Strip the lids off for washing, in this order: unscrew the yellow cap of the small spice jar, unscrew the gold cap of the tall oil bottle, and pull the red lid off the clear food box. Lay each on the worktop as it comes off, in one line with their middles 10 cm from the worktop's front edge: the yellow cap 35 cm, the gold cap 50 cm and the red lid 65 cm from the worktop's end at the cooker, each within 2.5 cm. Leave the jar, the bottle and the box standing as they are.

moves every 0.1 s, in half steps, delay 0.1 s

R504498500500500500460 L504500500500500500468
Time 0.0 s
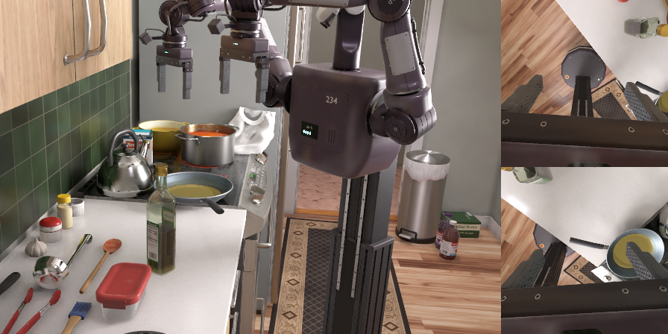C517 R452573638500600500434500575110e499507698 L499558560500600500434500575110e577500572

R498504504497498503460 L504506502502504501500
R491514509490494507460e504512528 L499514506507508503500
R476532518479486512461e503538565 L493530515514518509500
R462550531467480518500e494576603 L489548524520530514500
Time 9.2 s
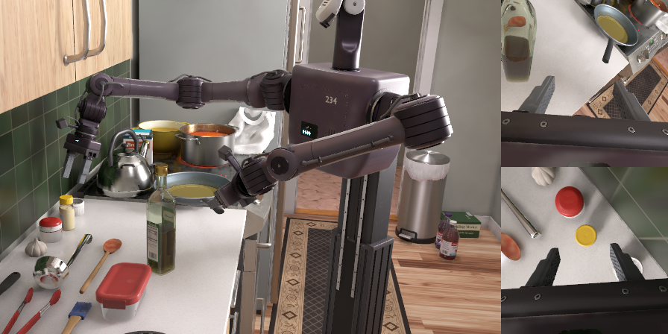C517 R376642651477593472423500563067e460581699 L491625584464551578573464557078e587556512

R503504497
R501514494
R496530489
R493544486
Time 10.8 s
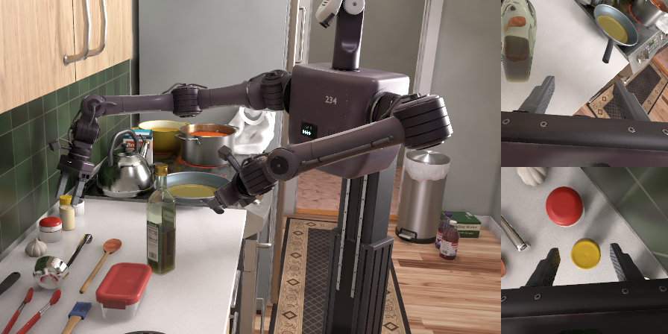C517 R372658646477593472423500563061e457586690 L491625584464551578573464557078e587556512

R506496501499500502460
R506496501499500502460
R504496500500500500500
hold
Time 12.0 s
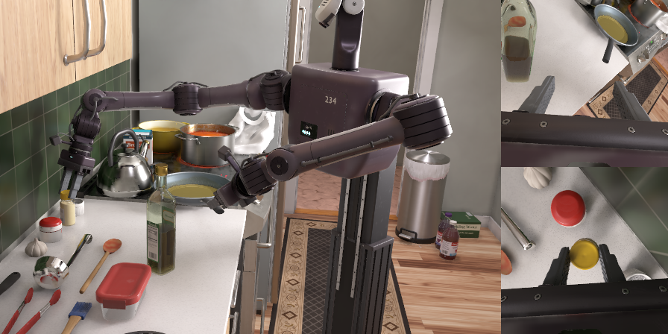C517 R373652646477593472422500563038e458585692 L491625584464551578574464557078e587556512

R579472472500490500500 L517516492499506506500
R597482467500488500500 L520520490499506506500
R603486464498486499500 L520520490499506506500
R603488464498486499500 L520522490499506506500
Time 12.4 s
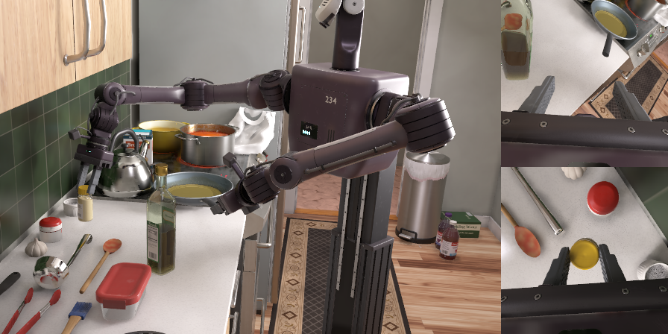C517 R390647640479593470417499556038e463583704 L494629582466550579577467554078e588557512

R603488464500486500500 L520522490499506506500
R603488462500486500500 L518522489499506506500e503524497
R603488462498486499500 L518522489499508506500
R603488462498486499500 L519524491499508506500
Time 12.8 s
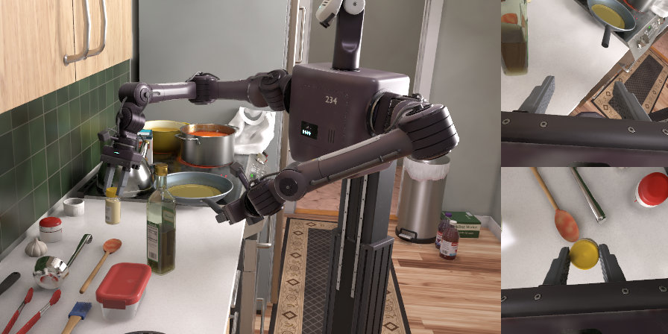C517 R412645632482593468412499548038e468580713 L497634580467549581582471550078e590560511

R602492461500488500500 L517524492498506508500
R598498455500488500500e496500494 L510528493498506508500e496522500
R597504448498486499500 L503530495498506510500e491530500
R592508443498486499500 L497532497499506511500
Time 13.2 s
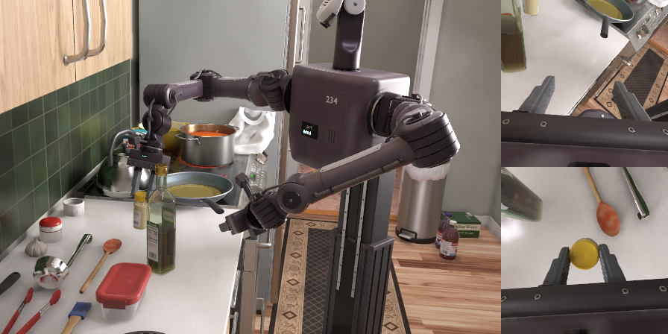C517 R434644623485593466408499539038e469577715 L500640578469548582586477546078e590564510

R592512443501488498500 L493534497499506511500
R591512441500488500500 L490536498499508513500
R591512441500488500500 L492536498499506513500
R590512443500488500500e474534437 L494534499498506510500
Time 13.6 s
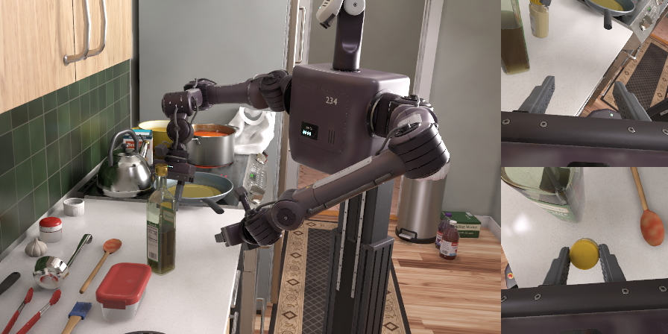C517 R454647610489593465405500530038e465584709 L497648577469546584590485541078e586569511

R591510441500488500500e470518431 L493534497498506510500
R591510441500488500500e468504421 L493534497499506513500
R590512443500488500500e470500416 L493536497499506513500
R588512444498488499500e475490411 L492534498499506513500
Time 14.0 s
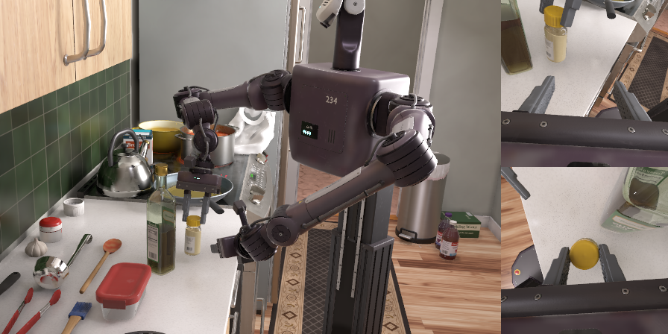C517 R473651597492593464402500521038e459588694 L495656577470544584593493537078e581574512

R581510449498490499500e478482413 L494530499498504510500
R560506466500492500500e485484432 L496522500499502506500
R537504482e493490457 L497512501500502504500
R519500493e498500479
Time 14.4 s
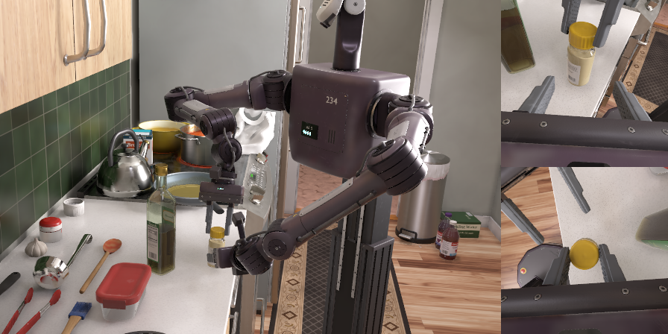C517 R488653587494593464401500515038e455586676 L493662576469543585594499534078e577579514

L501500503
hold
hold
hold
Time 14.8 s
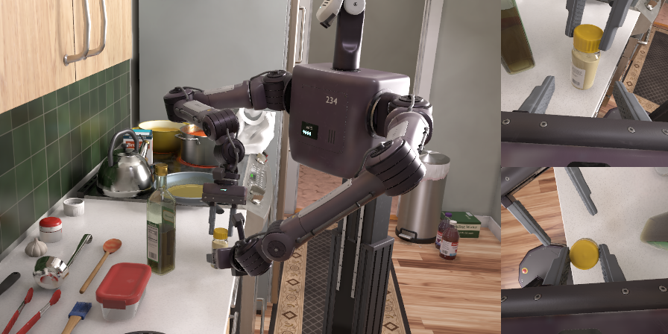C517 R489653587495593463401500514038e454586674 L493662576470542585594500534078e577579514

hold
R500498500 L502498501
R499500502 L501498503
hold
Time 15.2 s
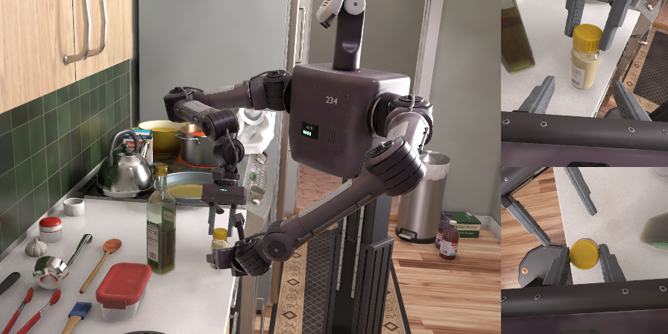C517 R489653586495593463401500515038e454586674 L493662576469542585594500534078e577579514

hold
L502498501
hold
L500500504
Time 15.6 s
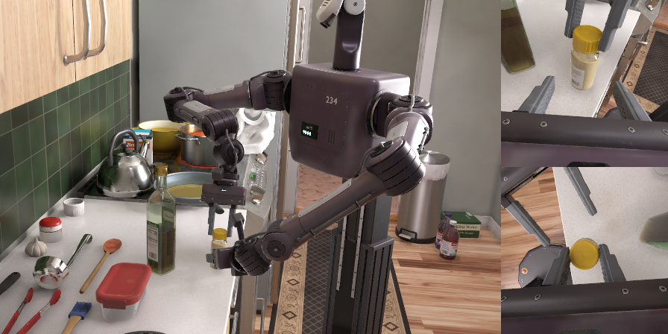C517 R489654586495593463401500515038e454586674 L493662576470542585594500534078e577579514

L499504513
L493510525
L489518539
L485522551
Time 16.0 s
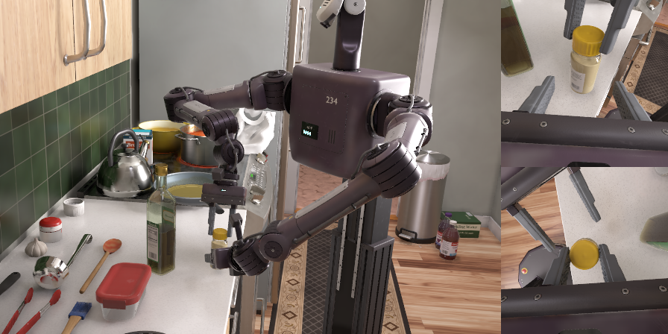C517 R489653586495593464401500515038e454586674 L492664580470542585594500534078e575581515

L485524552
L486520544
L493512530
L498506514
